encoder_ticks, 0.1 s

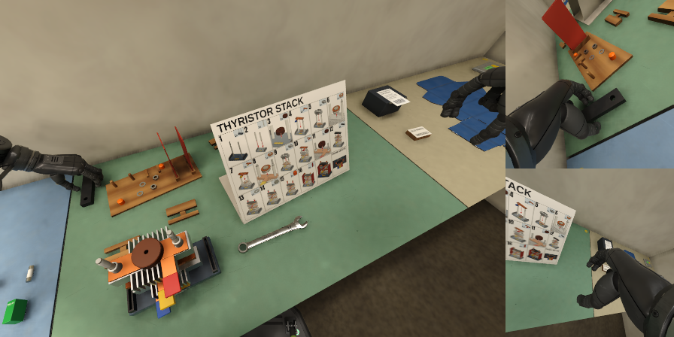R joints 109 87 -75 116 -94 84 -151, 405 -404 317, 0 0 -100, 100 0 0, 62, tips 15 8 124, 23 85 125, 6 85 126, -10 41 66, -21 39 59. L joints 75 65 -91 42 137 -75 -102, 463 544 17, 0 0 -100, -40 92 0, 46, tips 15 -17 124, 24 -77 125, 6 -77 125, -10 -40 66, -22 -39 60. Torso joints 260. Base. Head 0 48. Camera 103 0 563, 62 0 -79, 0 -100 0
3288,3038,1196,3370,978,3006,332,62,15,8,124,23,85,125,6,85,126,-10,41,66,-21,39,59,2898,2785,1010,2529,3608,1192,890,46,15,-17,124,24,-77,125,6,-77,125,-10,-40,66,-22,-39,60,260,0,0,2048,2048,2594

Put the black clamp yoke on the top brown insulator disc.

3288,3038,1196,3370,978,3006,332,63,15,8,124,23,85,125,6,85,126,-10,41,65,-21,39,58,2898,2785,1010,2530,3608,1192,890,38,15,-22,124,24,-73,125,6,-72,125,-10,-41,66,-21,-39,60,260,0,0,2048,2049,2594
